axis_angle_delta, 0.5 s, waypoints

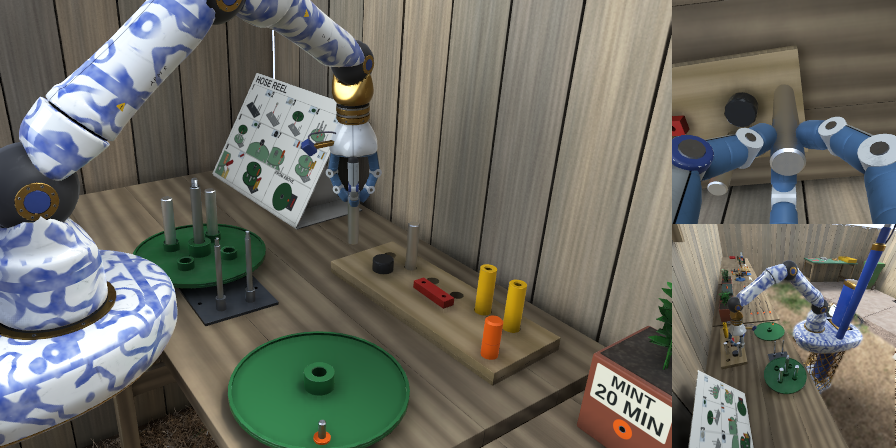R 612 90 163, 6 1 -100, 58 81 4, 16, tips 0 -14 146, 16 9 146, -13 8 147. Base. Camera -22 -800 613, 50 75 -42, 84 -55 2

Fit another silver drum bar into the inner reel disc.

position: -18.3 6.3 1.4; rotation: 0.00 1.00 -0.05 0.5; gripper: 0.1; thumb: 0.0 1.5 -0.8; index: -1.8 -1.1 -1.1; middle: 1.9 -1.1 -1.2
base: 0.0 0.0 0.0
